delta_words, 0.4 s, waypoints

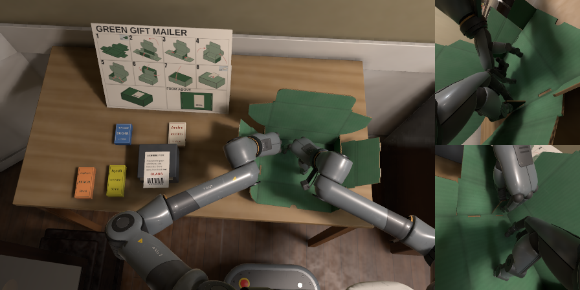R 231 1195 388, -1 100 0, -52 -1 86, 46, tips 17 4 124, 27 89 125, 6 44 75, -13 40 67. L 128 1162 426, -10 90 43, -99 -3 -17, 0, tips 15 -41 122, 24 -53 124, 6 -45 63, -14 -43 56. Base. Camera 1213, -1 94 35, 100 2 0

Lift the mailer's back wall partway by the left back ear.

R right 2 down 18 away 1 tipaway 1 tipleft 1 close 16t502514501i500500499m500500500r500500500 L down 10 tipnear 1t507475488i498526484m500500501r500500500 B500500500
